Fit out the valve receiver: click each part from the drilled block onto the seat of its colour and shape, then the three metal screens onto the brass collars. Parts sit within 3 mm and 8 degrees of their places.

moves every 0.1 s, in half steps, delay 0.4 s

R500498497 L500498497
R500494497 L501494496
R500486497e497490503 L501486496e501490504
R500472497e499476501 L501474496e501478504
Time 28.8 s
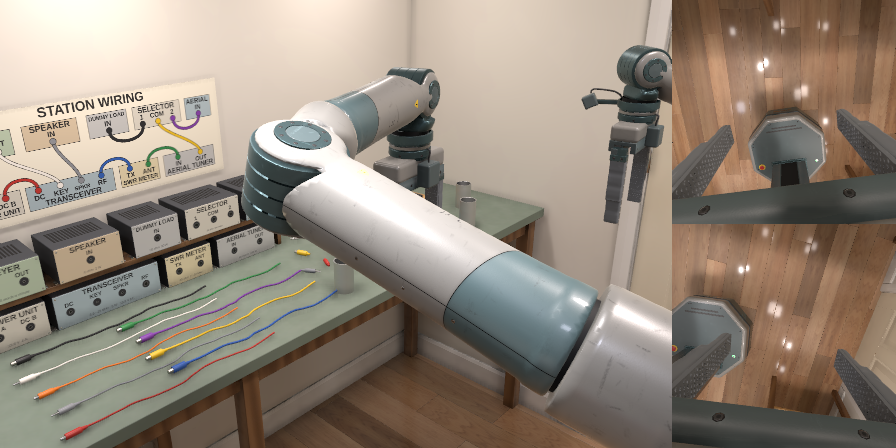C521 R637610532500600500564500577128e713579528 L529609482500600500564500577128e492548405

R501458496e499460501 L500460497e501462504
R501444496e497452503 L501446496e501452504
R501432496e492448506 L500432497e503442503
R500428497e489446509 L501426496e504436504
R500430497e492444506 L500430497e503438503
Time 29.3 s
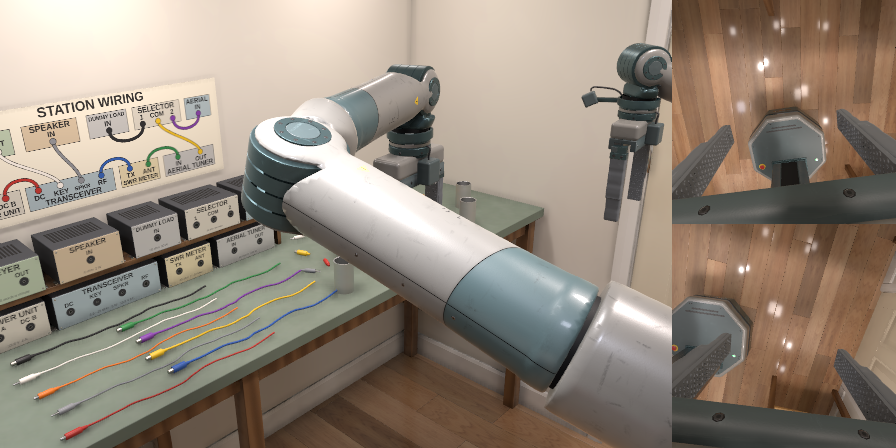C521 R637608533500600500564500577128e713576528 L529606482500600500564500577128e492545405

R500434497e494442503 L500436497e503440503
R499438496e494444503 L500438497e501444504
R500438494e497442503 L501438496e501442504
R500438494e499440501 L501438496e501442504
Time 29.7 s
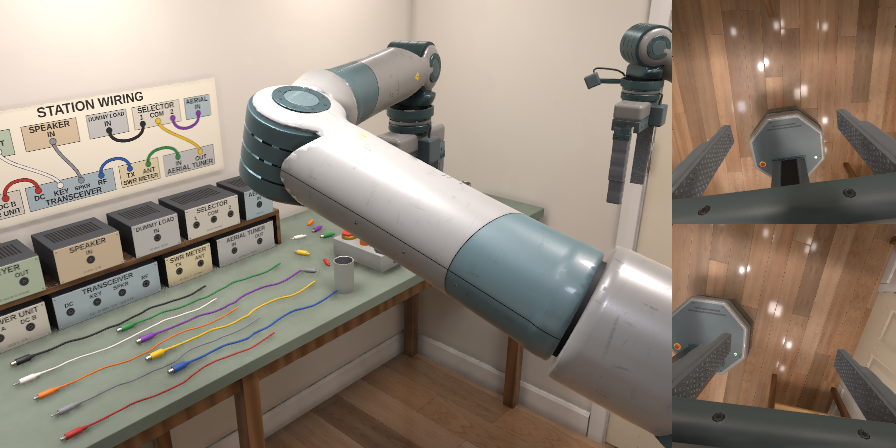C521 R637599532500600500564500577128e713570528 L529598482500600500564500577128e492538405

R501438496e499440501 L501440496e501442504
R500436497e497442503 L500436497e501442504
R500436497e497440503 L500438497e501442504
R500436497e497440503 L500436497e501440504
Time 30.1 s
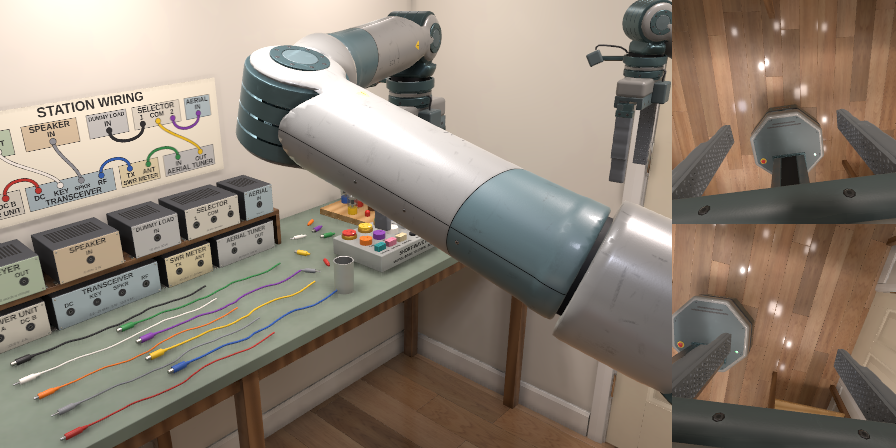C521 R637589533500600500564500577128e712560529 L529588482500600500564500577128e492528405

R500434497e499438501 L501436496e501440504
R501434496e497438503 L501434496e503438503
R501436496e497442503 L500438494e503442503
R501442496e497446503 L500444494e501446504
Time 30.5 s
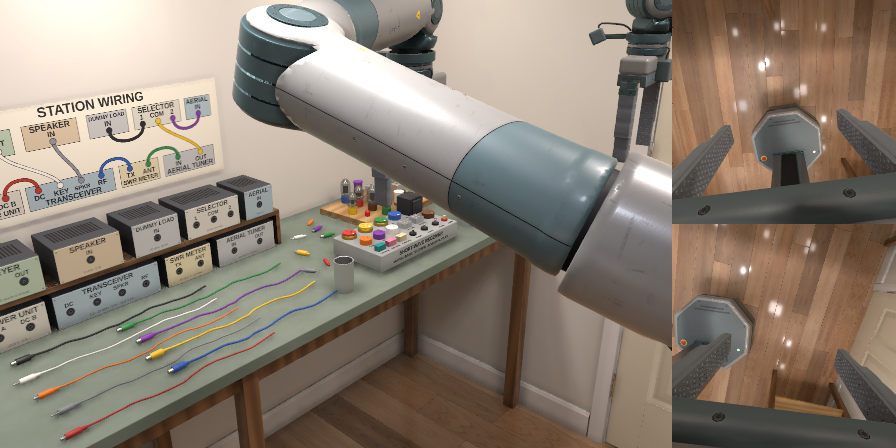C521 R637580532500600500564500577128e712551529 L529578482500600500564500577128e492519405

R500450497e503444497 L499452496e499450504
R499462496e506448497 L500462497e499460504
L500476497
R501486496
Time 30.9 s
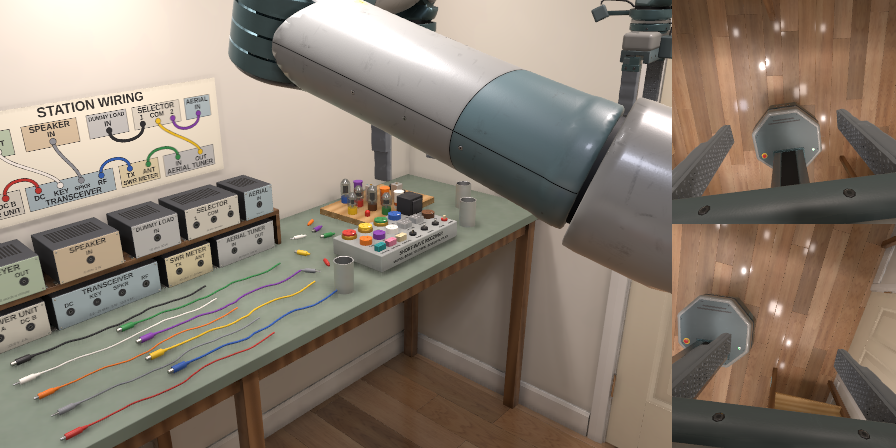C521 R637570533500600500564500577128e712541529 L529569482500600500564500577128e493509405

hold
hold
hold
hold
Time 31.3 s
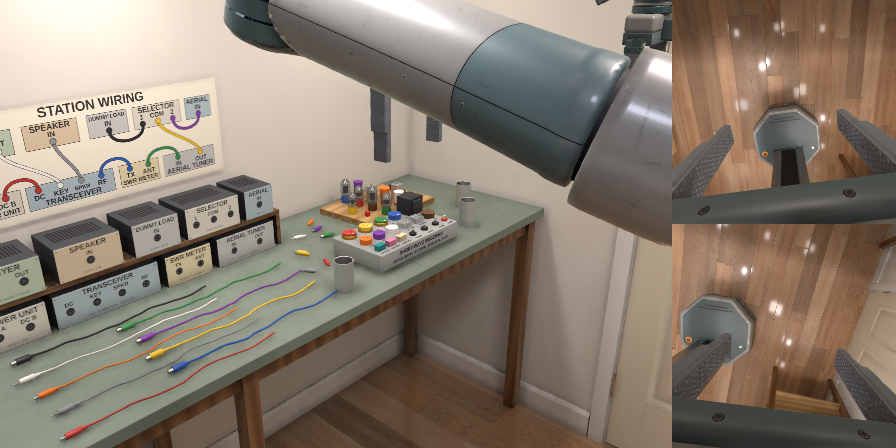C521 R637564532500600500564500577128e713532528 L529562482500600500564500577128e492502405

R499498496
R497500494499502501500
R494502492
R490506490494504503500
R486510486493506504500
R480516483489510506500
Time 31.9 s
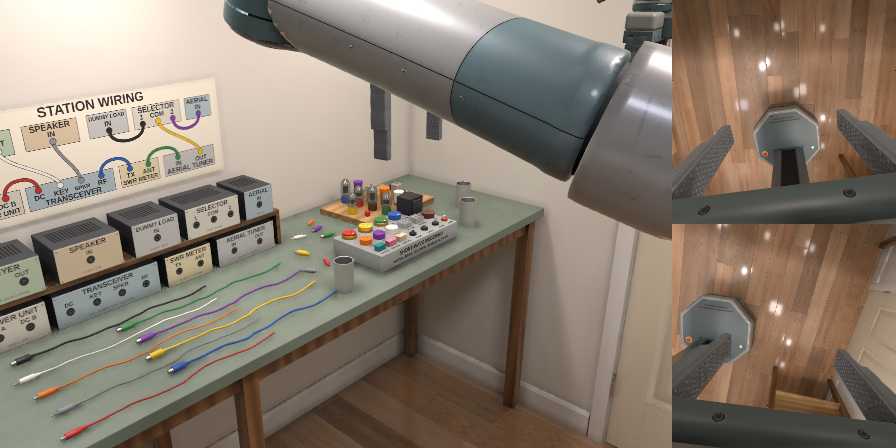C521 R637563533500600500564500577128e713532528 L529562482500600500564500577128e492501405

R476520479486512509500
R472522478483516509500
R467524473482518510500
R463526472480522511500
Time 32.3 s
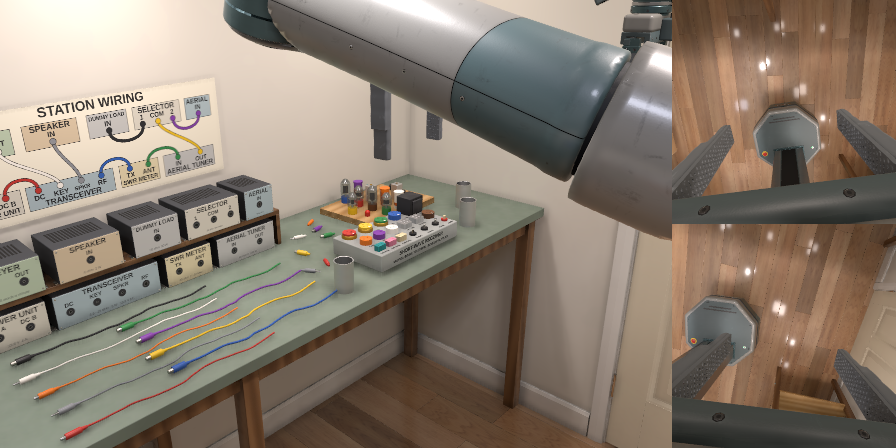C521 R635565532498600497565503576128e713532528 L529562482500600500564500577128e492501405

R459530468476524513500
R455532466473528513500
R452532466470532513500
R447532468468536513500
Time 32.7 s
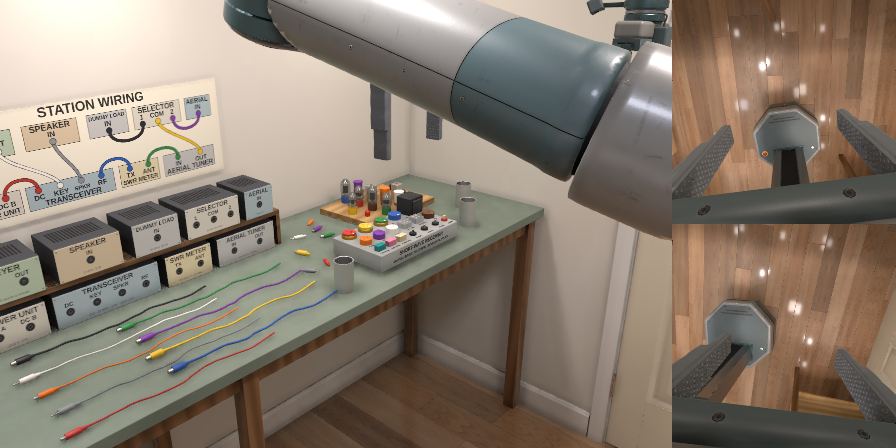C521 R631568529494599489570512570128e714532527 L529562482500600500564500577128e492501405

R445532468465540513500
R442532471463546512500
R439532473462550510500
R438532481459554510500
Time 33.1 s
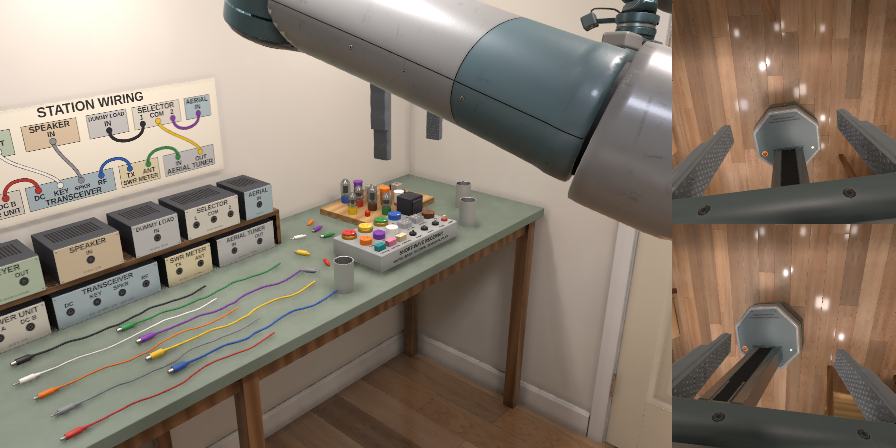C521 R624574524484596476579527555128e715532526 L529562482500600500564500577128e492501405

R438534486458558509500e506490494 Le501504504
R438536495456564507500e506486494
R435538503455570506500e506484494
R434540516451576505500e504484496
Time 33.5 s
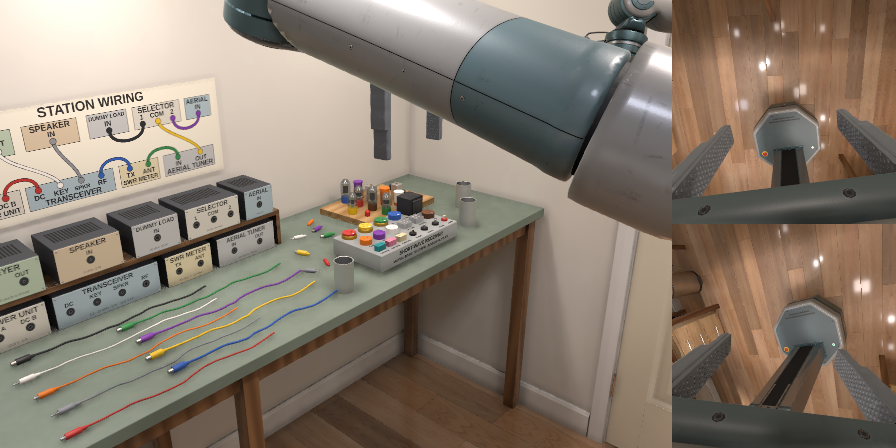C521 R614579520471588463587540527128e716532526 L529562482500600500564500577128e492501405

R435538529449580503500
R437538541445586502500
R438536557442592502500
R440534572436600502500e494500503
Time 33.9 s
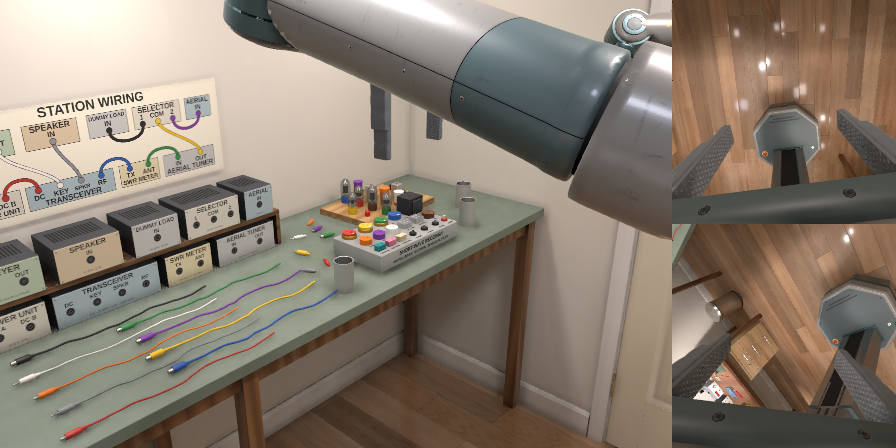C521 R606584519457578456589545493128e717530525 L529562482500600500564500577128e492501405

R443530589431606502500e493502504
R447528608422612502500e494508506
R454526626412618506500e493522507
R463522640405622510500e493528507 Le503498503
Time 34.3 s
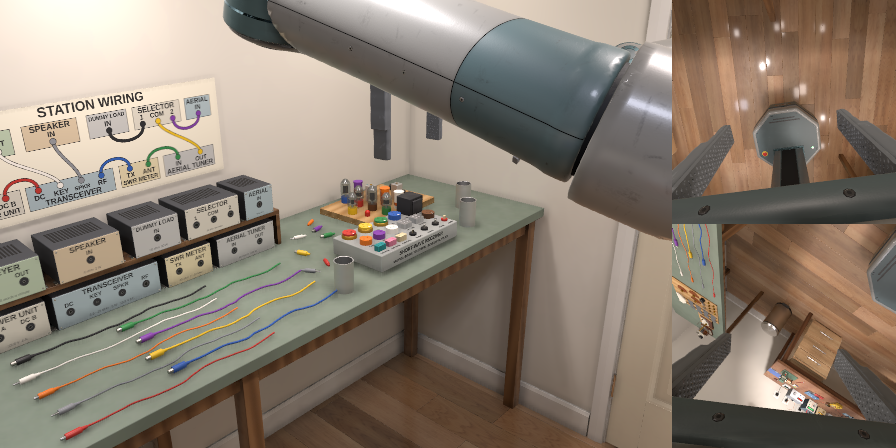C521 R594591526434563460570534437128e717528525 L529562482500600500564500577128e492501405

R477522646400624513500
R491524646397620516500 L501498496
R502524637397614519500
R509526624397606522500
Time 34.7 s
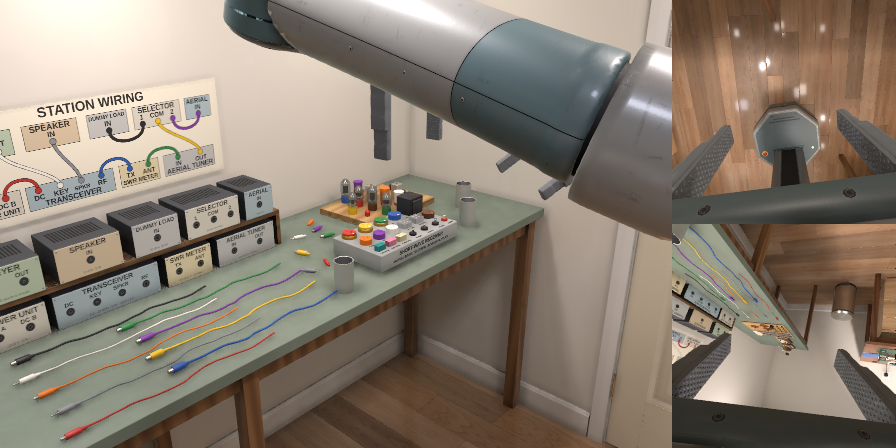C521 R586596543415549482519498402128e716530526 L529562482500600500564500577128e492501405

R515530610397602525500
R519536595396596529500
R523542579396592529500
R526552565397590530500e492562500
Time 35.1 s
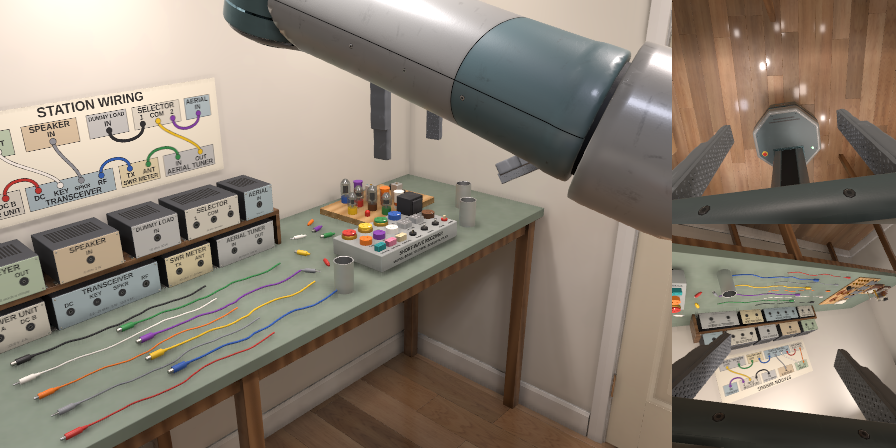C521 R584600566410541514463446424128e715536526 L529562482500600500564500577128e492501405

R529558554397588527500e489564500
R536570544397590525500e487568499
R544576538398592520500e484570499
R553578532407590515500e483570497
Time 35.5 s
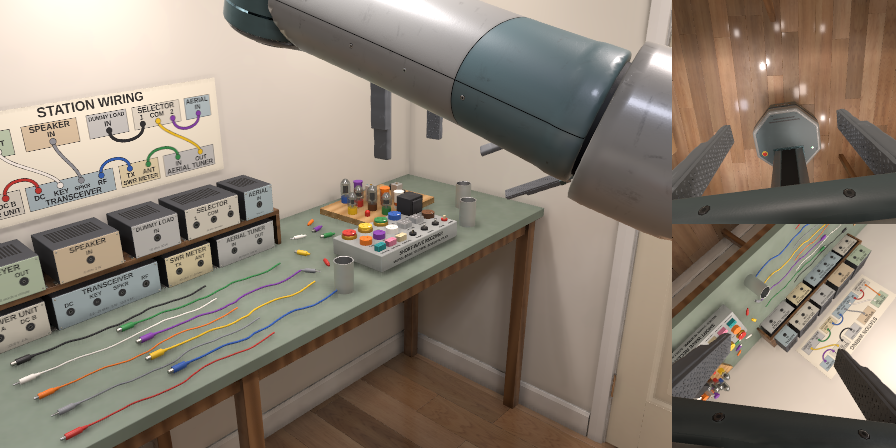C521 R586605580416543534450416481128e715541527 L529562482500600500564500577128e492501405

R560572528417584508500e480570497
R565562522431576499500e482564496
R571552519442568493500e479564496
R575540515452560489500e479558496
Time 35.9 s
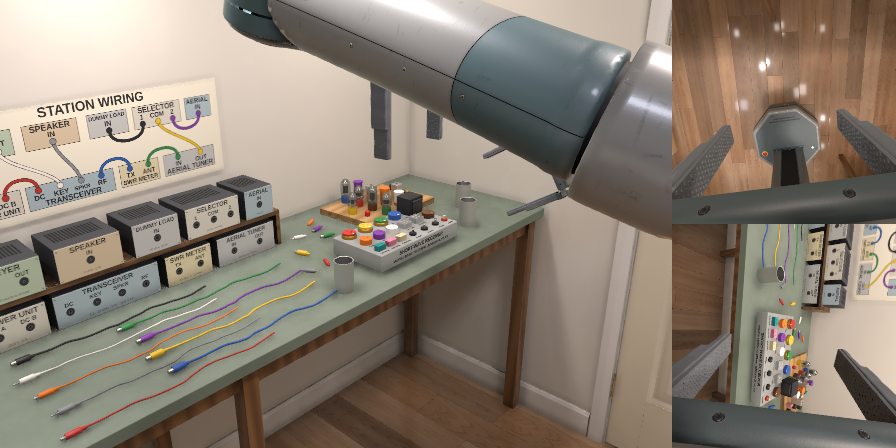C521 R591615589429554545470419550128e713551527 L529562482500600500564500577128e492501405

R579532511459554485500e479556496
R582526505463550483500e479552496
R582522500465546482500e479550496
R581518492467544482500e479546496
